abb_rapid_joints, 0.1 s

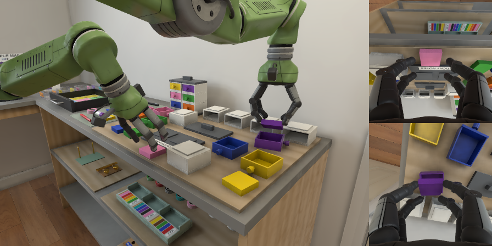R joints 3 25 37 36 41 -121 -69, 627 -227 94, 0 0 -100, -29 96 0, 47, tips 18 -31 147, 18 32 147, -18 24 145, -18 -24 145. L joints -52 -24 25 107 123 111 102, 364 -21 56, 46 0 -89, 1 100 0, 61, tips 18 39 147, 18 -39 147, -18 -39 147, -18 39 147. Torso joints 733. Base. Camera 56 -479 275, 66 69 -32, 72 -70 -2
T_ROB_R: MoveAbsJ [3.1,25.3,36.6,36.0,41.1,-120.5,-68.8], vmax, fine, tool0;
T_ROB_R: g_MoveTo 47.0;
T_ROB_R: Set_thumb [18.4,-30.8,146.6];
T_ROB_R: Set_index [18.4,32.2,146.5];
T_ROB_R: Set_middle [-18.4,24.0,145.1];
T_ROB_R: Set_ring [-18.4,-24.1,145.1];
T_ROB_L: MoveAbsJ [-52.5,-23.5,25.2,106.8,123.0,110.7,102.2], vmax, fine, tool0;
T_ROB_L: g_MoveTo 61.5;
T_ROB_L: Set_thumb [18.4,38.9,146.9];
T_ROB_L: Set_index [18.4,-38.6,146.7];
T_ROB_L: Set_middle [-18.4,-38.7,146.6];
T_ROB_L: Set_ring [-18.4,38.7,146.6];
Set_torso [733.4];
Set_base [0.0,0.0,0.0];

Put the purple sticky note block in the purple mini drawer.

T_ROB_R: MoveAbsJ [2.5,28.1,32.0,34.6,38.5,-115.8,-70.9], vmax, fine, tool0;
T_ROB_R: g_MoveTo 32.0;
T_ROB_R: Set_thumb [18.4,-26.3,146.6];
T_ROB_R: Set_index [18.4,25.1,145.4];
T_ROB_R: Set_middle [-18.4,26.0,146.1];
T_ROB_R: Set_ring [-18.4,-26.1,146.1];
T_ROB_L: Set_thumb [18.4,39.0,146.9];
T_ROB_L: Set_index [18.4,-38.9,146.8];
T_ROB_L: Set_middle [-18.4,-38.6,146.6];
T_ROB_L: Set_ring [-18.4,38.6,146.6];
Set_base [0.0,-0.1,0.0];
